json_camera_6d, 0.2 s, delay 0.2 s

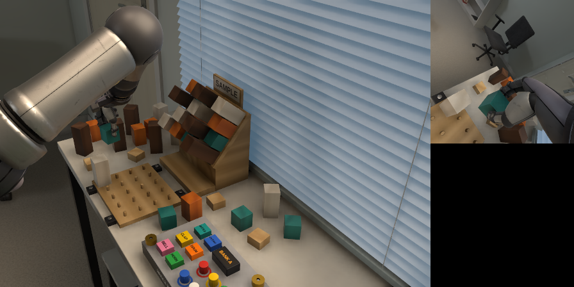R -274 -37 1081, 1 85 52, -67 -39 64, 31, tips 13 16 104, 20 59 106, 5 59 105, -9 34 50. Base. Camera 1390, 0 -86 -51
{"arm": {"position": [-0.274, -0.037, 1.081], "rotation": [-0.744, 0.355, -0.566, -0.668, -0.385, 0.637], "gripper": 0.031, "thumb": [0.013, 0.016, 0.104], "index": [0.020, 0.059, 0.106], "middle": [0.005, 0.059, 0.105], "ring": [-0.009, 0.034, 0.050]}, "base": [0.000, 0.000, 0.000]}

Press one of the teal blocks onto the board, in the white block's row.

{"arm": {"position": [-0.261, 0.029, 1.014], "rotation": [-0.830, 0.292, -0.475, -0.557, -0.431, 0.709], "gripper": 0.016, "thumb": [0.014, 0.033, 0.101], "index": [0.019, 0.051, 0.104], "middle": [0.005, 0.049, 0.102], "ring": [-0.009, 0.035, 0.048]}, "base": [0.000, 0.000, 0.000]}
